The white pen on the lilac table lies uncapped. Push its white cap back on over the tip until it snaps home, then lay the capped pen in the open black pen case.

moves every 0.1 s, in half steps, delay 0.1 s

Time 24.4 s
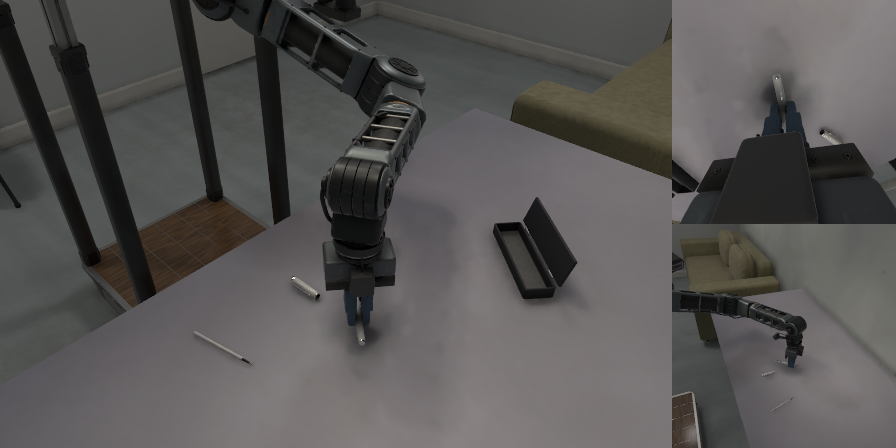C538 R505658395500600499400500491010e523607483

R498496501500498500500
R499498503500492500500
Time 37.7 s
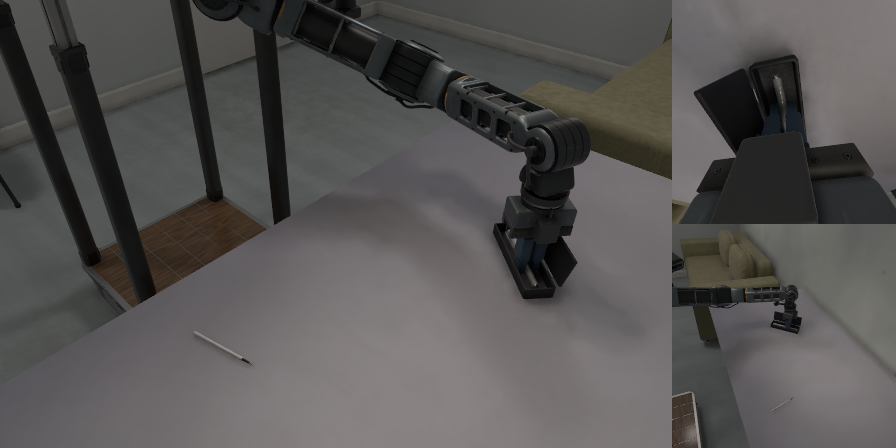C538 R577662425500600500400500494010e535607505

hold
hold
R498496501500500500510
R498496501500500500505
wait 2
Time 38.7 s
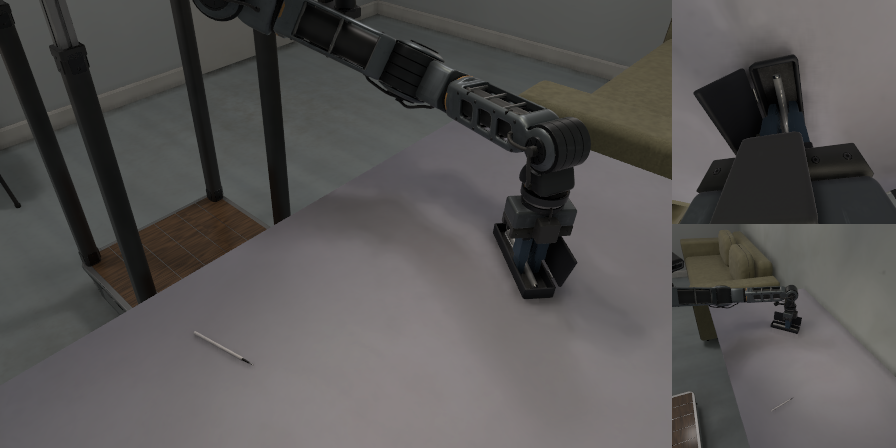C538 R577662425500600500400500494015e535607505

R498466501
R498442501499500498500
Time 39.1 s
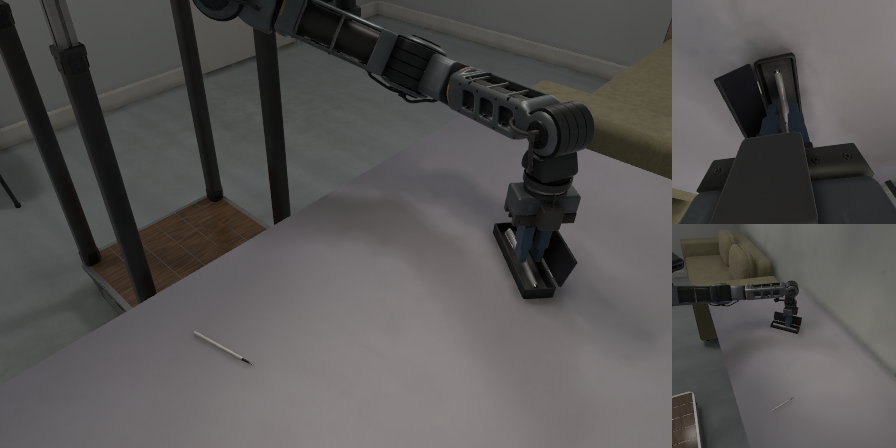C538 R577653425501600499400501494015e535605506

R499420503486500484540
R497438503482500479540e515500550
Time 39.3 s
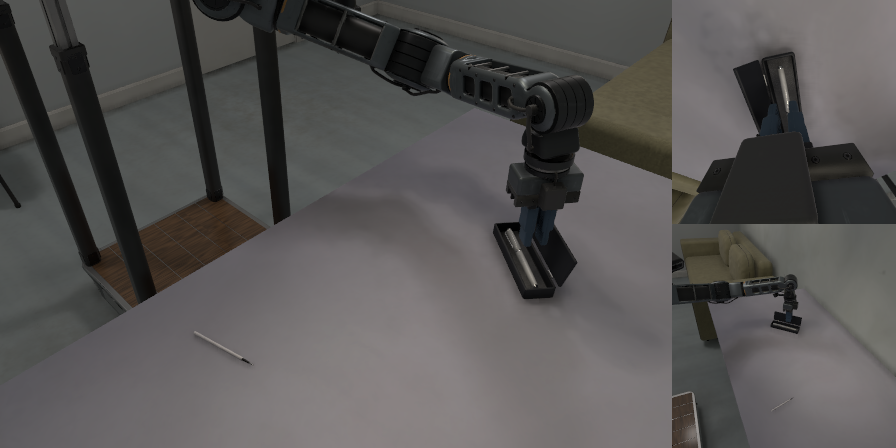C538 R577643425507600493400507494018e538602510

R495458504479500476540
R493470505479500476540
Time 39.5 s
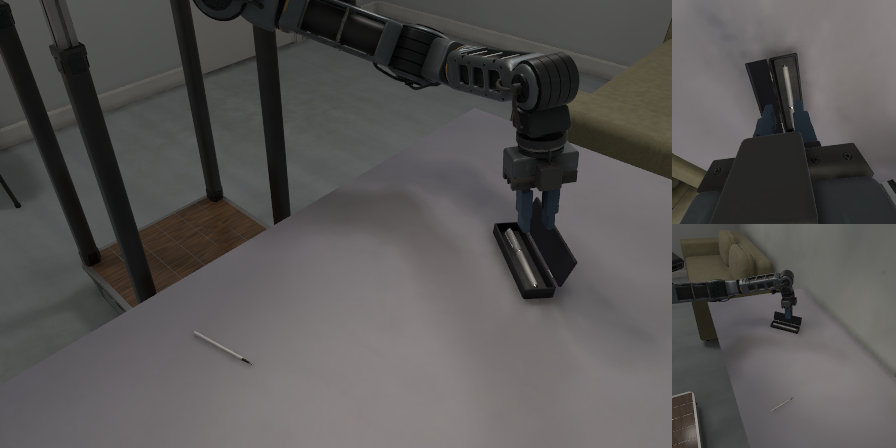C538 R577638425516598486401516493036e539603517

R494472506479500476540
R494470506479500476540
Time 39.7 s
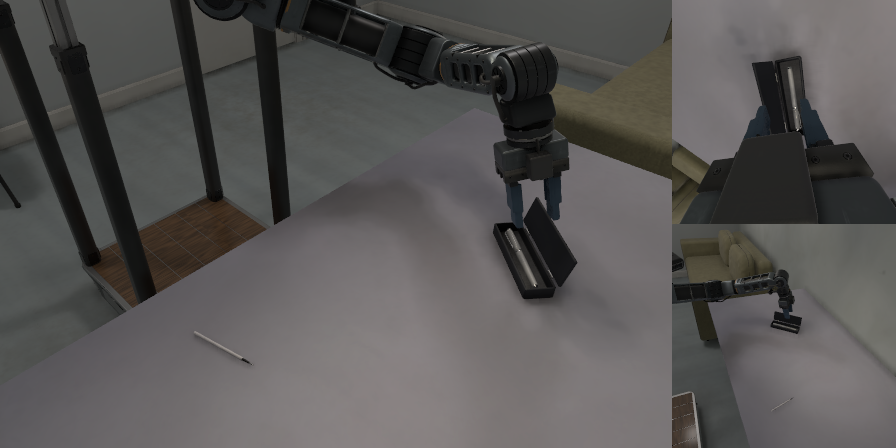C538 R576635426525594478403524492054e539606522

R493470505478500474540
R493470505479500476500
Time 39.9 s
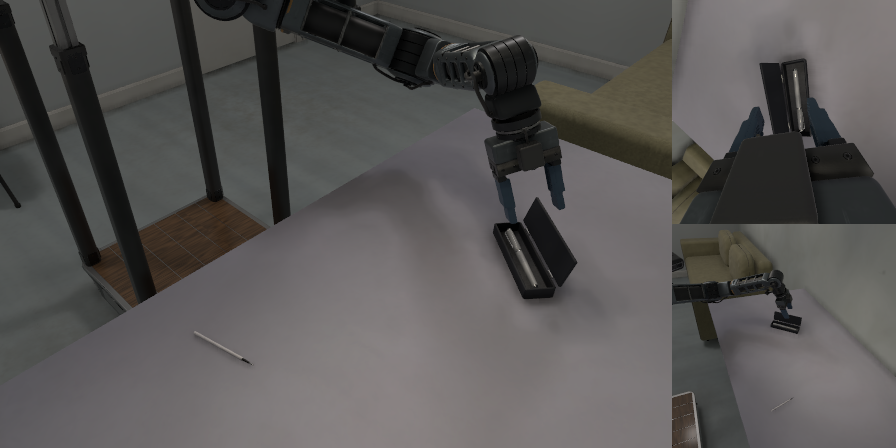C538 R575632426534589471406533490072e539610527

R493470505479500477500e485546529
R495476504483500483500e482548515
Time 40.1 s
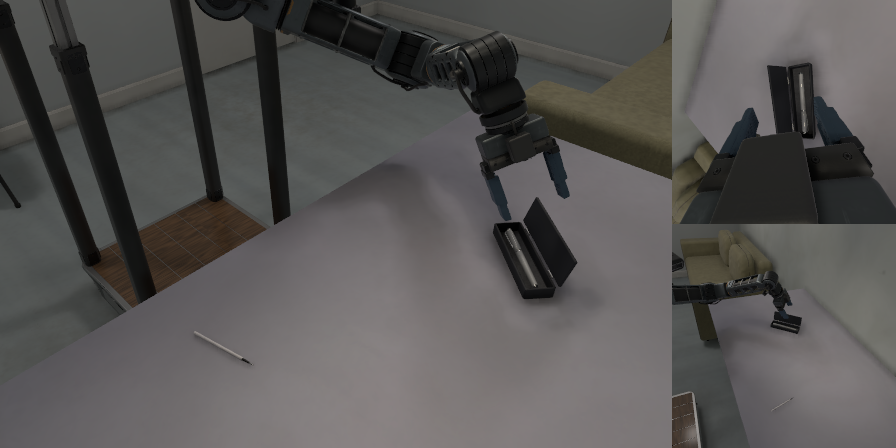C538 R575629427541584464409539487090e538614531

R495482504489500487500e484540508
R497488503493500492500
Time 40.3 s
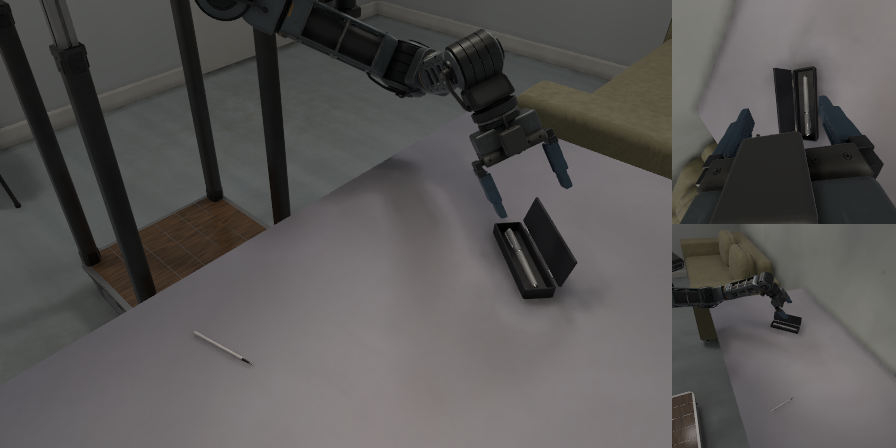C538 R575628427546580460411543485094e536618532

hold
hold
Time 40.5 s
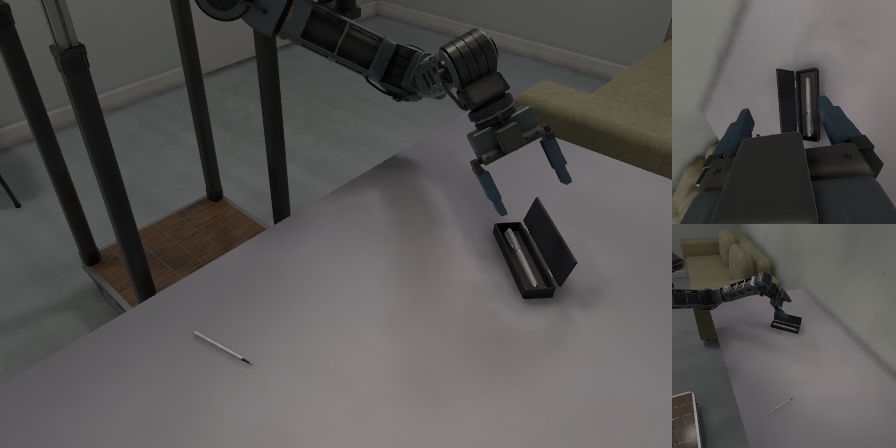C538 R575627427547578459412544484094e536619532

hold
hold
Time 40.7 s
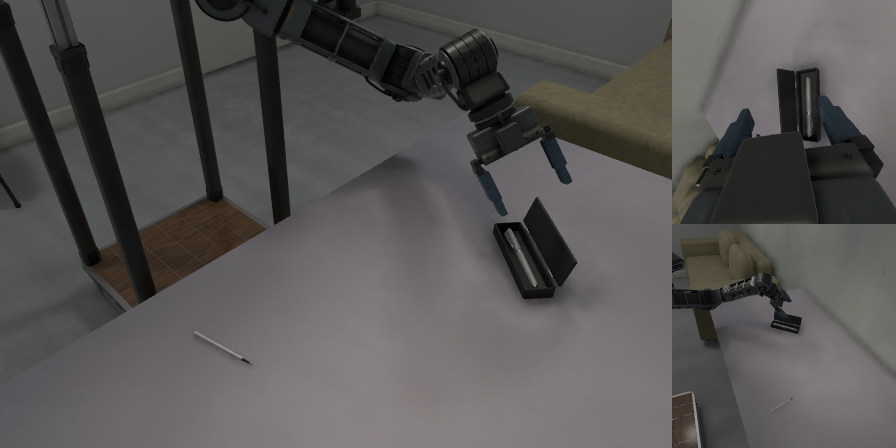C538 R575627427547578459412544484094e536619532

hold
hold
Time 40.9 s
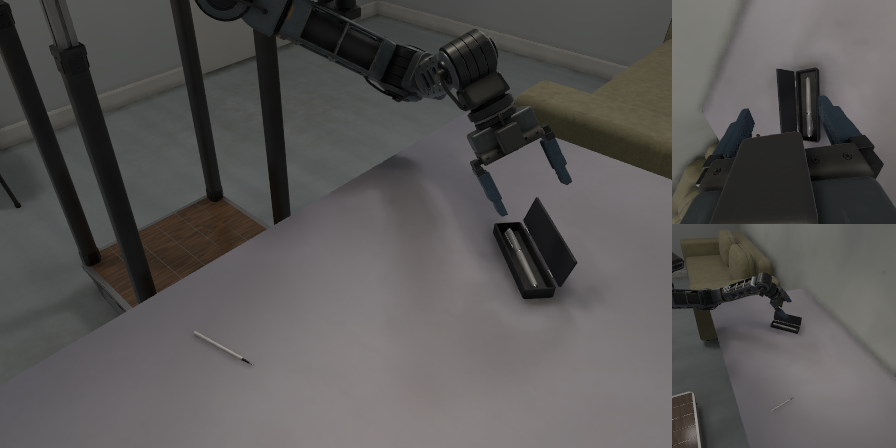C538 R575627427547579459412544484094e536619532

hold
hold
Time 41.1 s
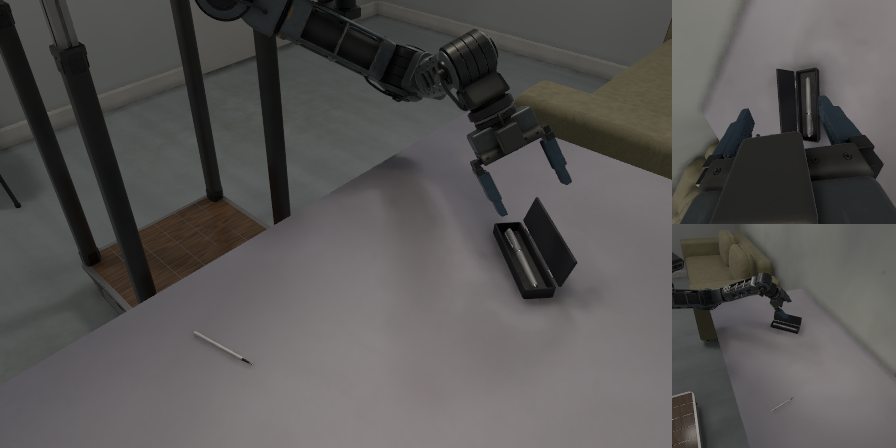C538 R575627427547579459412544484094e536619532

hold
hold
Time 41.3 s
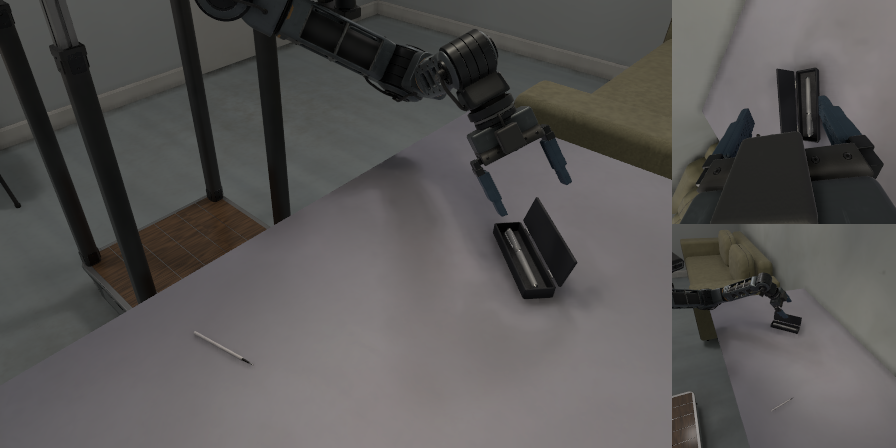C538 R575627427547579459412544484094e536619532

done
